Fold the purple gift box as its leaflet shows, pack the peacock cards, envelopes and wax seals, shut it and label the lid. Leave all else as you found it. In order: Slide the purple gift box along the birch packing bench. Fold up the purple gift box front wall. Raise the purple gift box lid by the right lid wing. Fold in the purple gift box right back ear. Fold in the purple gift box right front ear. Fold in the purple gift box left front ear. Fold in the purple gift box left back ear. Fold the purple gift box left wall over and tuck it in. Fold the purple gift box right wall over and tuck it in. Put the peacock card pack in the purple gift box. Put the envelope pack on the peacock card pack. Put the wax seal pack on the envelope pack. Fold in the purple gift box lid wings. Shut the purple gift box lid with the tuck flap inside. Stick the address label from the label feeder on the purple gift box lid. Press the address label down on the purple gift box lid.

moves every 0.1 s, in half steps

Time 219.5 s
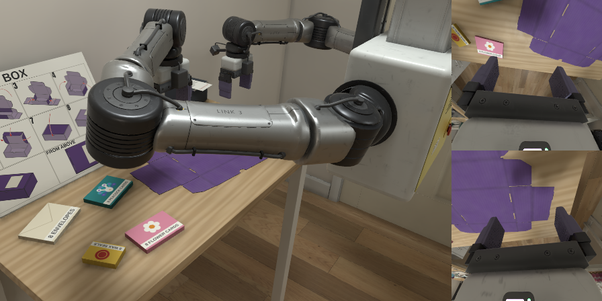C530 R511619541500600500559500580094e580581585 L471598458500600500559500581094e466566378

hold
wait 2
Re500498500 Le500496500
R500502500e500496500 Le500494498
Re500494500 L500502500e500492498
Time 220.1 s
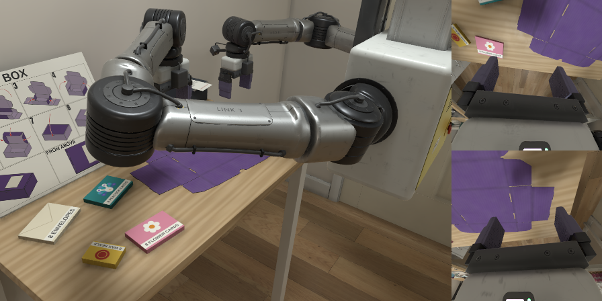C530 R511619541500600500559500580094e580581585 L471598458500600500559500581094e466565378

Re500494500 Le500490498
Re502490500 Le500488498
Re502490500 Le498488498
hold
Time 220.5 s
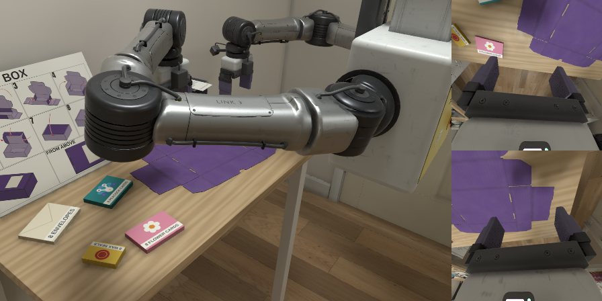C530 R512619541500600500559500580094e580579585 L471598458500600500559500581094e466563378

Re502488500 Le500486498
Re502486500 Le500482498
Re502480500 Le498478498
Re502484498 Le500478496
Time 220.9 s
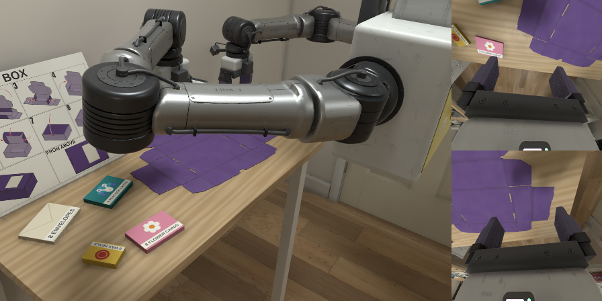C530 R511619541500600500559500580094e581576585 L471598458500600500559500581094e466559377

Re502484498 L500502500e500478498
Re502482498 Le500478498
Re502480498 Le500476498
R500502500e502480498 Le500476500
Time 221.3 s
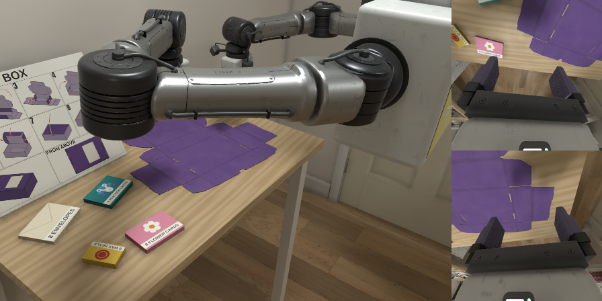C530 R511619541500600500559500580094e581572585 L471599458500600500559500581094e466554377

Re502480498 Le500476500
Re502482496 Le500476500
Re502480496 Le500476500
Re500476496 Le500472500
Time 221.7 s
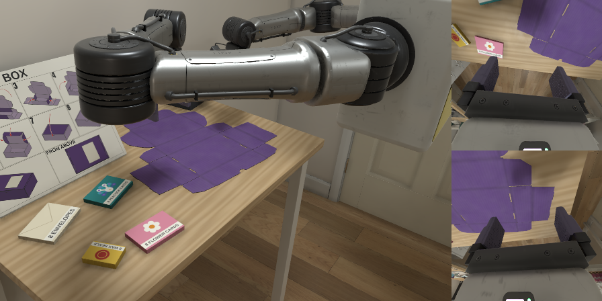C530 R511619541500600500559500580094e581568584 L471599458500600500559500581094e466549377

Re500480496 Le500474502
Re500482496 Le500478502
Re502482496 Le500478502
Re500480494 Le500476502
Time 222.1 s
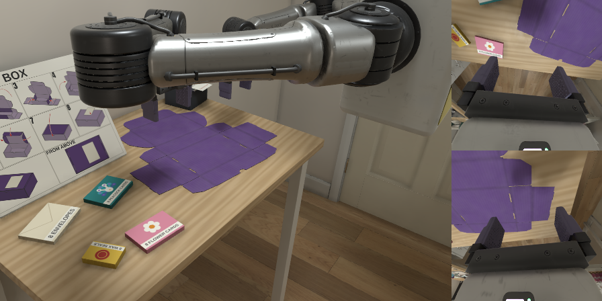C530 R511619541500600500559500580094e581564583 L471599458500600500559500581094e466544377

Re500478494 Le500474504
Re500478494 Le500474504
Re500478494 Le500474504
Re500480494 Le500474504
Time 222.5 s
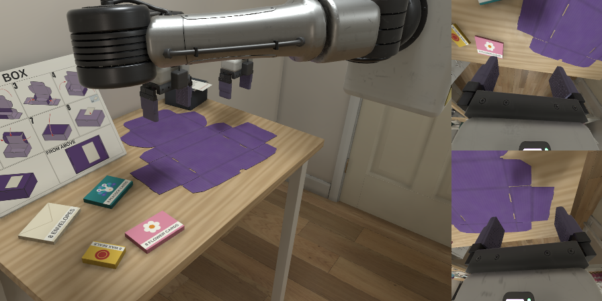C530 R512619541500600500559500580094e581559582 L471599458500600500559500581094e465538378

Re500480494 Le500476504
Re500480492 Le500478504
Re500478492 Le500476506
Re500478492 Le500474506
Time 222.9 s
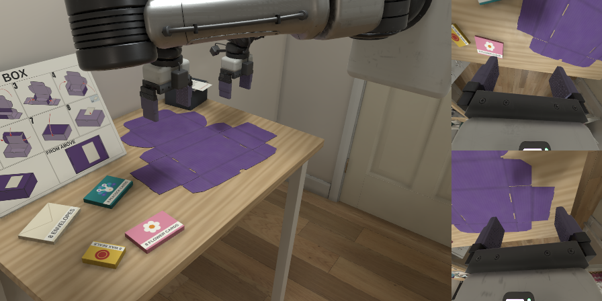C530 R511619541500600500559500580094e581555580 L471599458500600500559500581094e465533379

Re500478492 Le500474506
Re500478492 Le500474506
Re500478490 Le500476506
Re498478490 Le500476508
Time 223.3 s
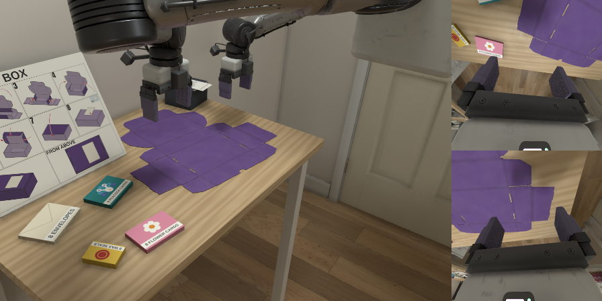C530 R511619541500600500559500580094e581550578 L471599458500600500559500581094e465528381

Re498478490 Le500476508
Re500482490 L500498500e500478506
R500498500e500484492 Le500482506
Re500484494 Le500484506
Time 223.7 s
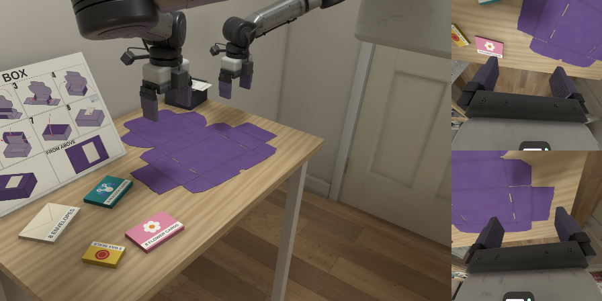C530 R511619541500600500559500580094e580546576 L471599458500600500559500581094e465523382

Re500486494 Le500486504
Re500488494 Le502488504
Re500490494 Le500490504
L500498500
